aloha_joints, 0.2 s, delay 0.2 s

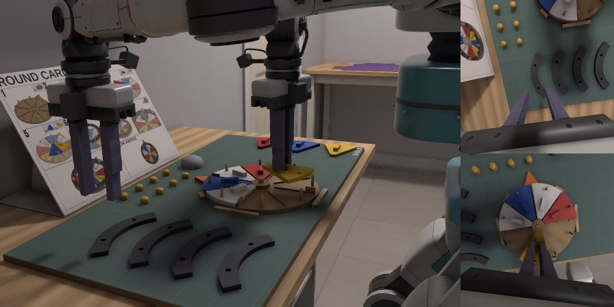R joints 100 -4 -112 97 -82 67 115, 338 75 86, 0 -1 -100, -31 -95 1, 11. L joints 81 51 -84 75 -95 87 -67, 539 368 104, 0 0 -100, -100 0 0, 43. Torso joints 309. Base. Camera 66 874 359, 42 -86 -29, -90 -43 -2
[1.406, 0.892, -1.472, 1.308, -1.663, 1.517, -1.162, 0.34, 1.748, -0.071, -1.953, 1.691, -1.424, 1.168, 2.013, 0.09, 0.309, 0.000, 0.000, 0.000]

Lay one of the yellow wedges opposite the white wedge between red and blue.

[1.406, 0.892, -1.471, 1.308, -1.662, 1.517, -1.162, 0.34, 1.730, -0.116, -1.961, 1.671, -1.434, 1.152, 2.117, 0.07, 0.309, 0.000, 0.000, 0.000]
